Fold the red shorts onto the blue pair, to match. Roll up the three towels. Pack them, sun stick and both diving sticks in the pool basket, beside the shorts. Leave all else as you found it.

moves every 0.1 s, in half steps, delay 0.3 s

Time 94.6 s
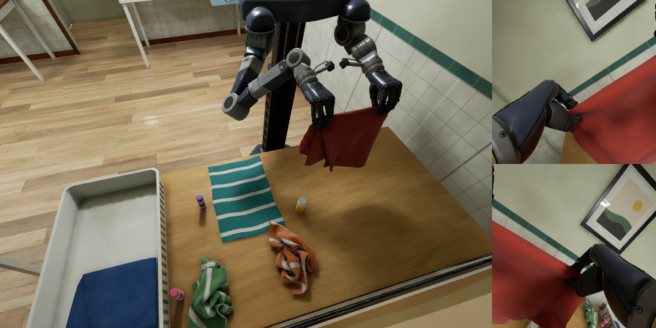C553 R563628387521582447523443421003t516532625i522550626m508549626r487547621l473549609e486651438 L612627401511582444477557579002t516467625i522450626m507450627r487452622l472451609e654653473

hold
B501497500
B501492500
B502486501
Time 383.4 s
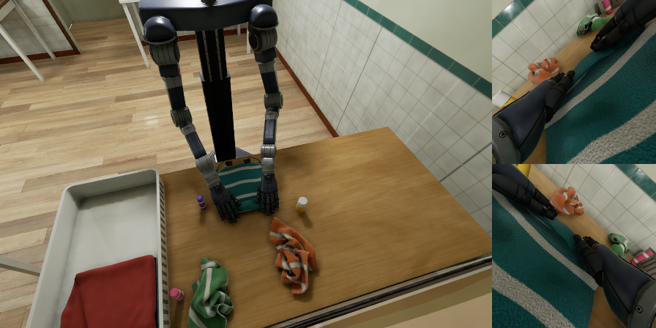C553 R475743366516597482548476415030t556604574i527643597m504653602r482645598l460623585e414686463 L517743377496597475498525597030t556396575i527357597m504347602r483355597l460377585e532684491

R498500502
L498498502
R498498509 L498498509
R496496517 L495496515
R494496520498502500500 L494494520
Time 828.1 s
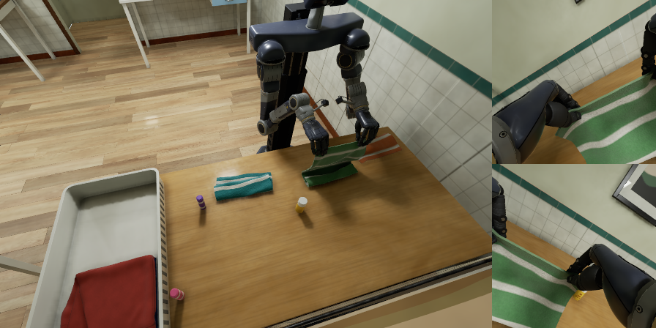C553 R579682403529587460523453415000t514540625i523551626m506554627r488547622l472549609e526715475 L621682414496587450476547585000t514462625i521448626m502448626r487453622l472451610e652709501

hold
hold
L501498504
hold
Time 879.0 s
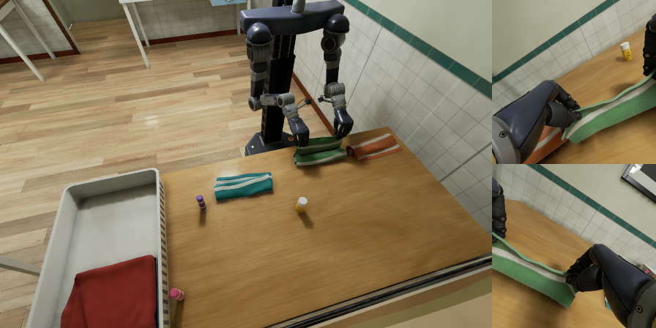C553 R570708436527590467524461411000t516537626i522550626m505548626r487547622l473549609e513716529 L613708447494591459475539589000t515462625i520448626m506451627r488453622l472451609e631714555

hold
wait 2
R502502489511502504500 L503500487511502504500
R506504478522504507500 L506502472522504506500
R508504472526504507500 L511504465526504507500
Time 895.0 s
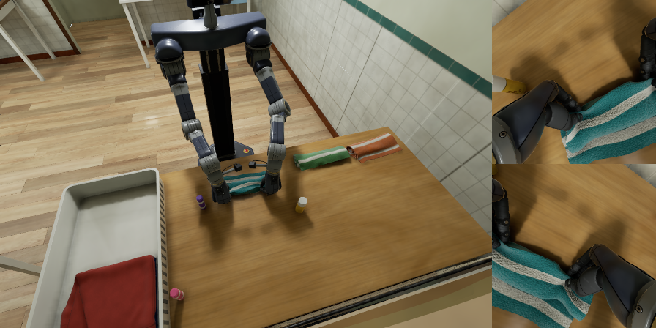C553 R475729375509591540520537409003t515531625i521550625m504549626r487548622l473549609e430692446 L516729384474591531477463590001t517466625i521450626m505448626r487453622l473451609e538682469

R498476502470498492500 L499476504470498492500
R498480502470498494500t503535485 L499480504472500492500
R498482502470498494500 L499482504472500492500e510526535
R498484502470498492500 L497484505470500492500e508526537
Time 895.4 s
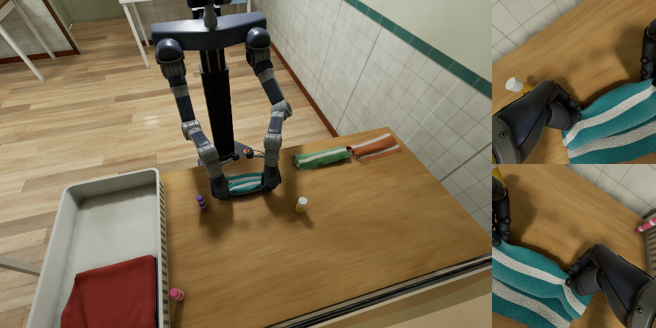C553 R475723375514597518523514404003t516532625i521551626m503550627r487548622l473549609e426700454 L516723384479597509474486595001t516465625i521449626m504448626r487453622l473451609e542690478

R499486504472500492500 L497486505470500492500
R501488504472500492500 L499488504472500492500
R501490504470498492500 L499490506472500492500
R497492507470498492500 L497492507470500492500
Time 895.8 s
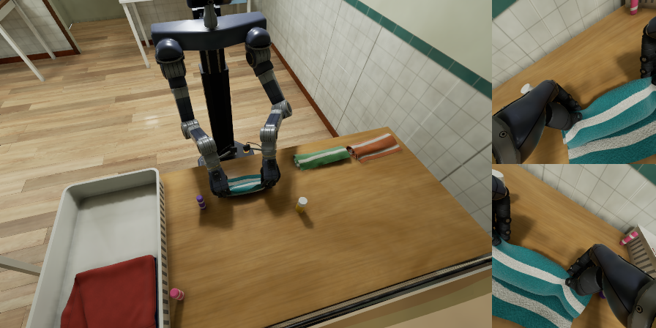C553 R475720374519598496524491403003t516533625i521551626m503550627r487548622l473549609e422706462 L516720384486598487473509596001t516464625i521449626m503448626r487453622l473451609e543697487

R497492507470498492500 L497494507470500492500
R497494507470498492500 L498494509472500492500
R497496507472498492500 L498496509472500492500
R497498507472498492500 L498498509470500492500
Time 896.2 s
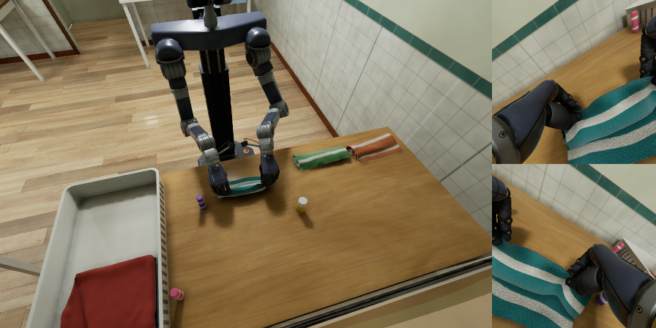C553 R476718374525593474524468409002t516533625i521551626m503550627r487548622l473549609e418711472 L516718384492593465475532591000t517464625i522448626m503448626r487453622l473451609e540704497

R496498509469500490500 L496498511470500492500
R495502513469500490500 L497500513470500492500
R496504517470500492500 L496502517470500492500
R494504520472500492500 L494504522472500492500
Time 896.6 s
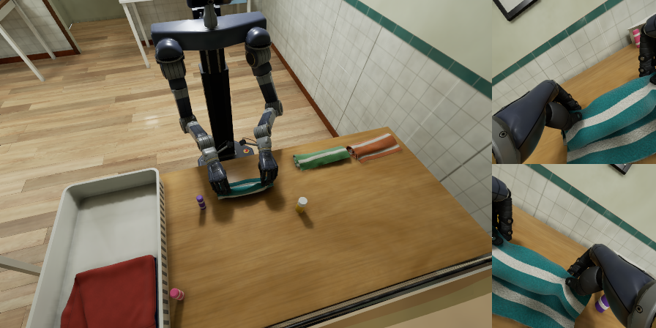C553 R475717375531583454522447418002t516534625i521552626m503551627r487548622l473549609e414715483 L516717385497584445477553582000t517463624i522448626m503448626r487453622l473451609e533711508

R494504520474500493500 L494504522474500491500i497521490
R494504518476502493500 L496504519476498493500
R496504517480500494500 L496506517481500496500
R499504513 L497506513
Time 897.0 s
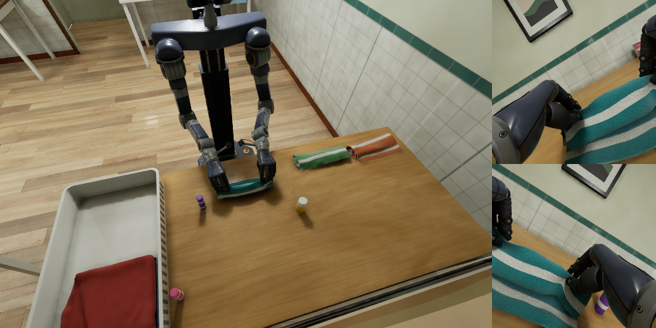C553 R474718378535570437519429432002t516534624i522552626m503551627r487548622l473549609e411716493 L515717389502570428481571568000t517463624i522448626m503448627r487453622l473451609e522715519

L499502506498500498500
hold
hold
hold
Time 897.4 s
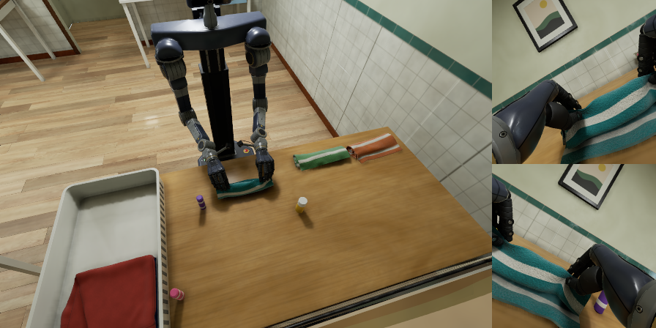C553 R474718380537563432517423438002t517535624i522552626m503551627r487548622l473549609e411717497 L515718391503563423483577562000t517462624i522447626m503447627r487453622l473451609e517716524

hold
L500496502
hold
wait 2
R498500509498500498500 L498502511498500498500
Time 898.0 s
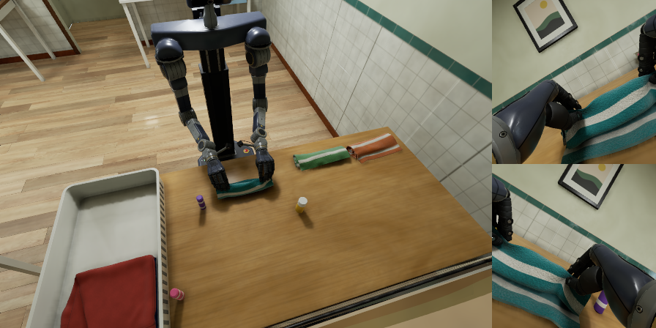C553 R474718380537563432517423438002t517535624i522552626m503551627r487548622l473549609e411717497 L515718391503563423483577562000t517462624i522447626m503447627r487453622l473451609e517716524

R495504515496500499500 L496506517
R494506518496500499500 L494506520496500499500
R494506518496500499500 L494506520496500499500
R496508517 L496510519
R495510515 L496510517
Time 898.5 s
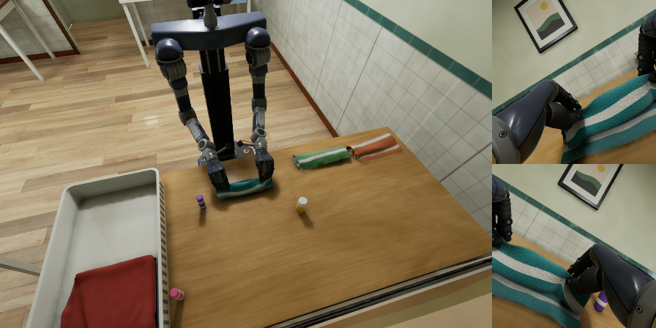C553 R473719382537562431517422439002t517535624i522552626m503551627r487548622l473549609e409717500 L514719393504562422483578561000t517462624i522447626m503447627r487453622l473451609e514717527

R496510517500498500500 L496508517
R498508517502498500500 L496508517502500500500
R496510517 L497510515504500501500
R495510515504500501500 L497512515504500501500
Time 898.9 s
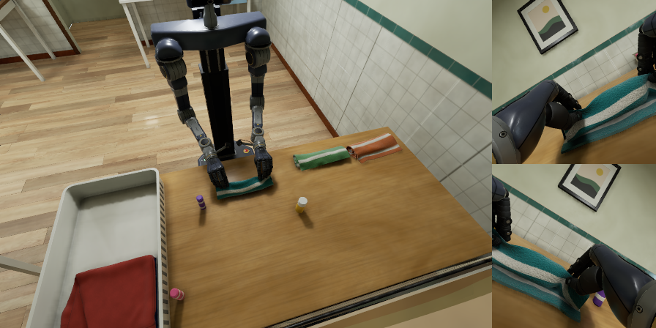C553 R472721385537561430517422440002t517535624i522552626m503551627r487548622l473549609e407716503 L513721397504561421484578560000t517462624i522447626m503447627r487453622l473451609e511716531

R495510515507502503500 L497512515504500501500
R495510515507500503500 L497512515507498503500
R495510513509500502500 L497510515509498502500
R496510511509500502500 L495510515509500502500
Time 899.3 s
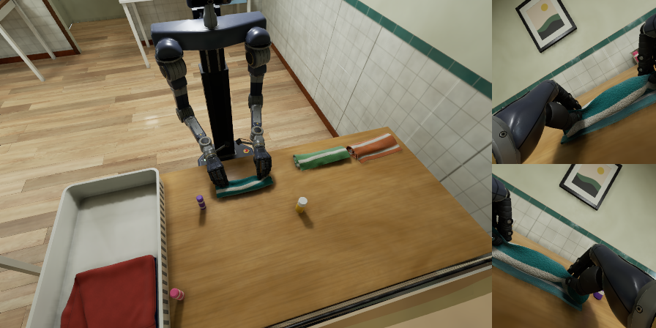C553 R471724389537563432517423438002t517534624i522552626m503551627r487548622l473549609e405716505 L512724400503563423483577562000t517462624i522447626m503447627r487453622l473451609e509716534

R498508509 L498508509506500501500
hold
L500502502
hold
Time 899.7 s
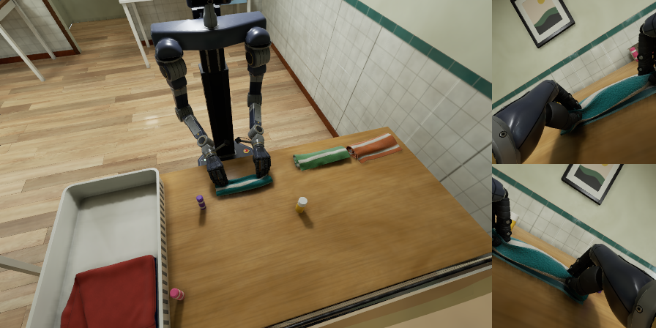C553 R471726391536568436518427434002t516534624i522552626m503551627r487548622l473549609e404716506 L511726403502568427482573566000t517463624i522448626m503447627r487452622l473451609e508716535

hold
R497506507509502502500t502532486i497479491m502487493r501499499l499501500 L499504504507500503500t502469486i496521491r500501500l499499500
R496512511517502504500t500517494i499493497m501500497r499509501l497509502 L498508509516500507500t500484494i498507497m501499498r499490502l496490503
R497510513522502506500t498488501i500520502m499524500r499527502l496528503 L496506509520502506500t498514501i500480502m500481501r499475502l495471503
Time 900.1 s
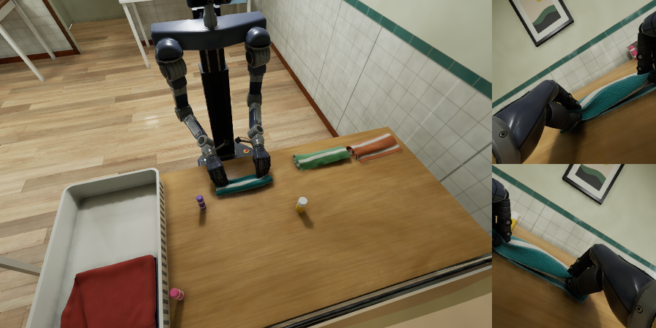C553 R471726391536568436519427434002t517534624i522552626m503551627r487548622l473549609e404716506 L511726403503568427482572567000t517463624i522448626m503447627r487452622l473451609e508716535

R498506511524502507500t498468500i500539500m498541499r500540500l500538499 L496502509522502506500t498534500i500465501m500464499r499461500l501462499
R499500506524500507500t499463499i499534498m500532498r501532499l501529497 L497500507522500506500t499538499i499462499m500469499r501469498l504471496
R499496506522498506500t500473498m501519496r503520497l501517496 L497496505522500506500t499525499i498475496m501483498r502484498l503483495
R498504509522500507500t500477498i499509498m500507498r501509498l502510496 L496502509524500507500t499521498i499488497m501491499r501491498l501492497
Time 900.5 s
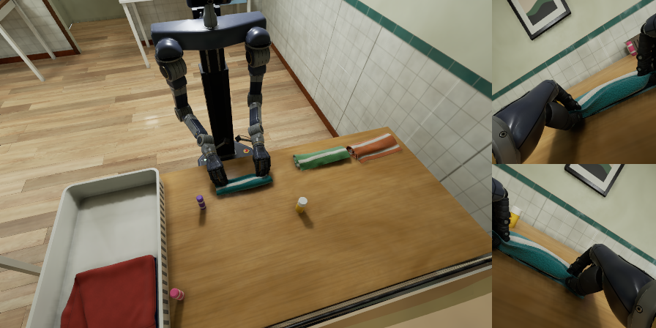C553 R470728394533576444520437425019t515530625i522562628m504566628r486566624l468569613e404716505 L511728405499576435480563575015t516468625i522441628m504435627r486434624l468431613e509716534

R498506511522500507500t500478498i500504500m500502500r500503499 L496504509524500507500t501520498
R498506509522500506500t501479497 L498504509522500506500t500520497m500497500l500495498
R496506509520500506500t499480497 L498504509519500504500t499517497r500499500
R496506509517500504500t499483497 L496504509517500502500t498514497
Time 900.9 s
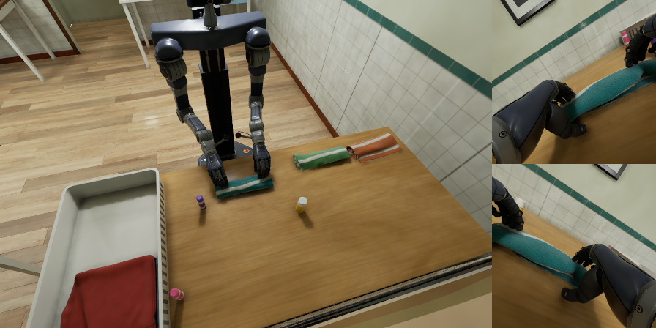C553 R470727395529586458523451416069t516509625i521592625m504594625r488594622l472591609e408716502 L510727406495586449477549584069t515492625i521407625m504409626r487408622l473410609e512717529

R496504509515502503500t498487497 L496502509513500503500
R496502509513502503500 L498500509513500503500t499506499
R497498507511500504500t498495499 L500496508513500503500t499501500
R497484503515500505500t499502501e535498480 L499484506515500505500t500495502
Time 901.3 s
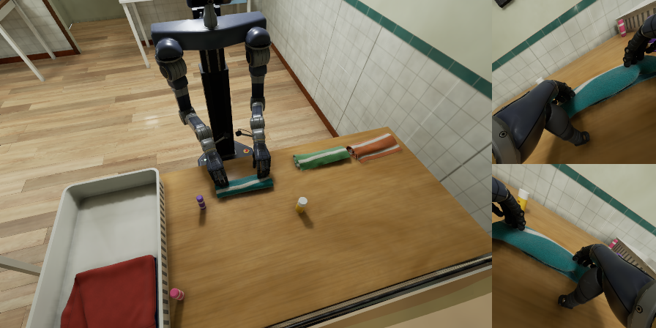C553 R469727398527592471525464410084t516495623i521593626m504593625r488594622l473591608e411717499 L509727408492592461476536590084t515506623i521406625m504407626r487406622l473408608e513717525

R498472502520500506500t500510503 L500472502520500506500t500491502
R503468497522500506500t501511502 L501466496522500506500t501492502
R501468487522502506500 L504466489522500506500
R504470481520500506500t500504501 L506470482519500504500
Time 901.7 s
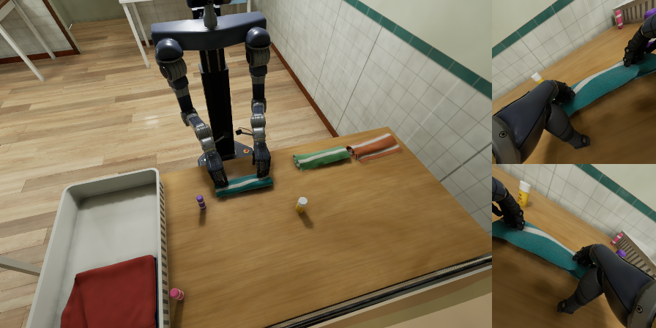C553 R469726399523596482526476406088t514490623i521593626m504593625r488594622l473591608e418716494 L509726410489596473475524594085t514507623i521406625m504407626r487406622l473408608e516716518

R505472476518500506500t500502500 L507474476517500504500t500499500
R506478472515500505500 L506478472515500505500t500499500
R507484468513500503500 L507484468513500503500
R509490465509500502500 L509488465511500502500
